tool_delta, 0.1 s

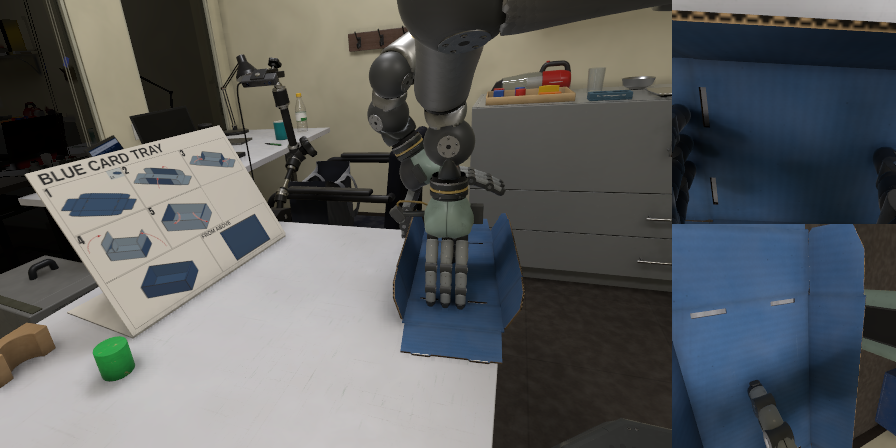R 200 307 755, 48 87 -12, 83 -50 -23, 126, tips 0 -99 128, 23 101 130, 0 101 129, -23 100 130. L 164 369 635, 1 100 -1, 31 1 95, 126, tips 0 75 145, 23 -74 147, 0 -74 147, -23 -74 147. Base. Camera 1127, -3 37 93, 100 9 0

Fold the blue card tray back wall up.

R503499500499500500499t500493492i500502499m500501499r500501499 L501499508500500499491t500492503i500506503m500506502r500504501 B500500500
